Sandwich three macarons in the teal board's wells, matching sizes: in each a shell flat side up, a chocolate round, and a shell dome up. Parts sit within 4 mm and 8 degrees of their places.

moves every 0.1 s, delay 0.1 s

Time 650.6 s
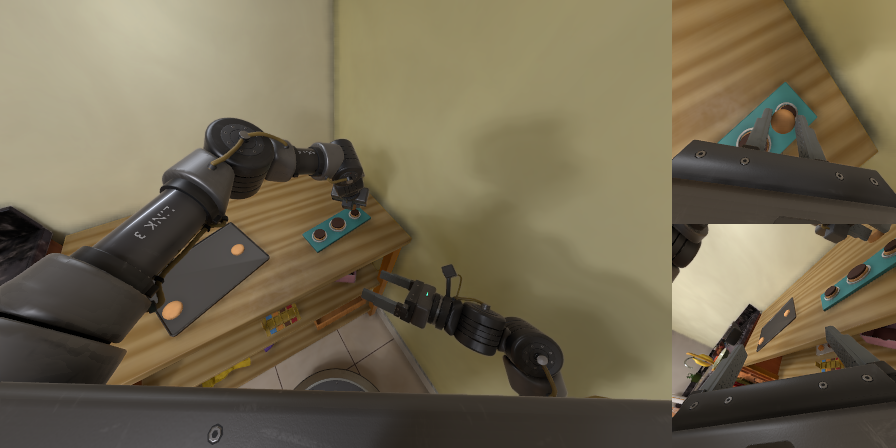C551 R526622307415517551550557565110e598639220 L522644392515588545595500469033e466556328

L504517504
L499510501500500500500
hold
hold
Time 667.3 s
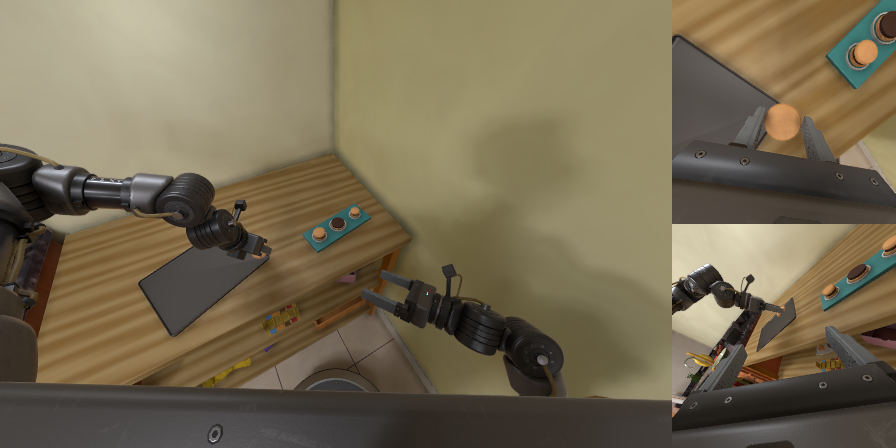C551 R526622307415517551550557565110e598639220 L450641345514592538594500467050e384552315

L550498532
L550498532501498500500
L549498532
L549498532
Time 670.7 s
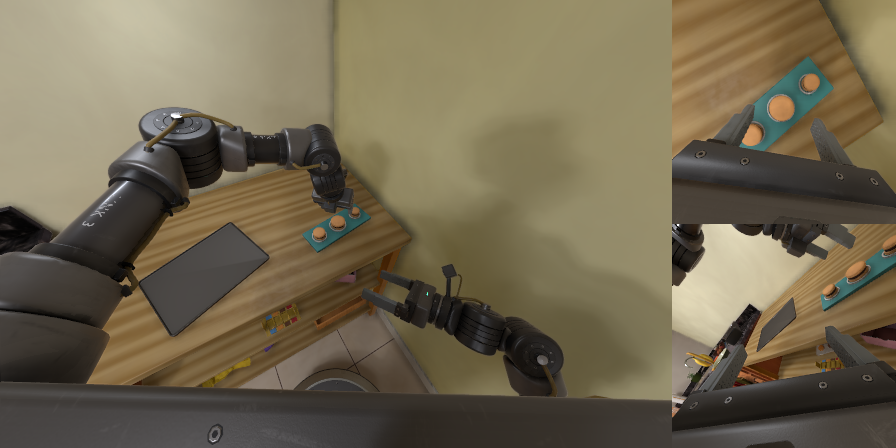C551 R526622307415517551550557565110e598639220 L505628374511591540596500473094e441546332

L494476480e490478498
L496484486e496480498
L498492493e500488499
Le500493499
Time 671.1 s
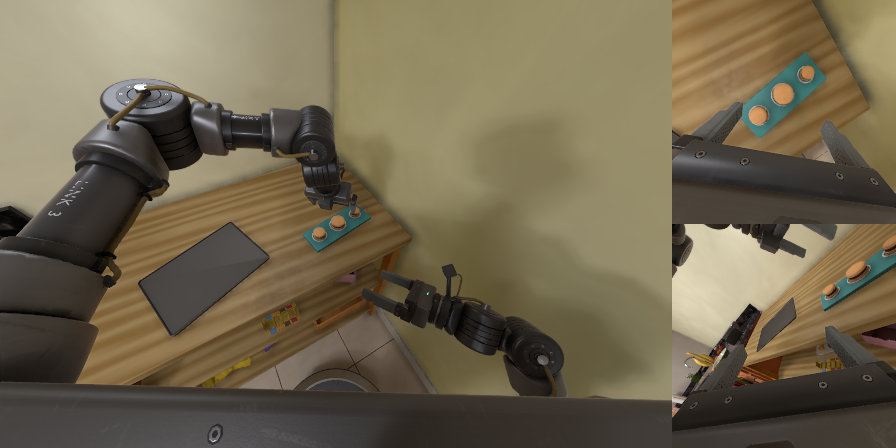C551 R526622307415517551550557565110e599639220 L503619367511591540596500473110e438539332

hold
hold
hold
hold
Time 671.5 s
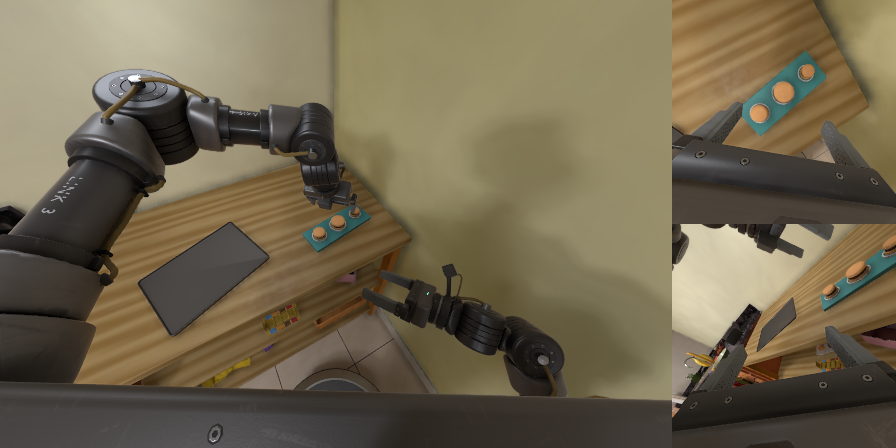C551 R526621307415517551550557565110e599639220 L503618366511591539596500473110e438537332

hold
hold
hold
hold
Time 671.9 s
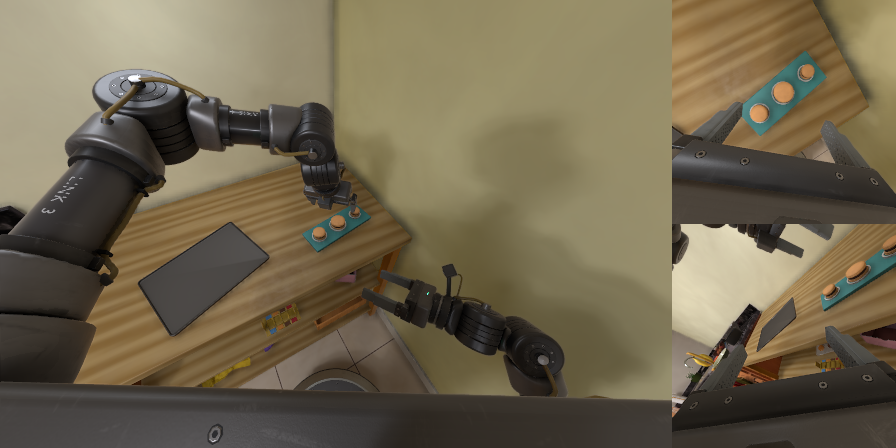C551 R526622307415517551550557565110e599639220 L503618366511591539596500473110e438537332

hold
hold
hold
hold
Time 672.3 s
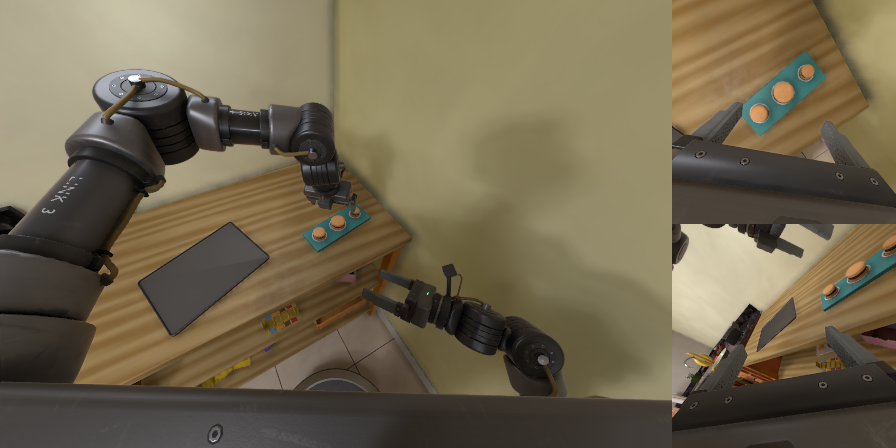C551 R526622307415517551550557565110e599639220 L503618366511591539596500473110e438537332

done
